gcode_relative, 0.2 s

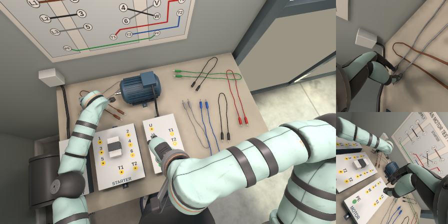R 383 -1 298, 0 -1 -100, 96 30 0, 19, tips 13 24 104, 18 55 105, 3 55 105. L 683 262 34, -16 23 -96, -83 -56 0, 7, tips 12 -26 104, 13 -53 105, 5 -37 62. Base. Camera 336 12 781, 31 -14 -94, -26 -96 6

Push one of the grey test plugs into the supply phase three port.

T1 G91 G1 X0.0 Y0.0 Z0.0 A0.0 B0.0 C0.0 S19.7
T2 G91 G1 X-2.3 Y4.2 Z-9.6 A-0.4 B0.4 C0.5 S9.4
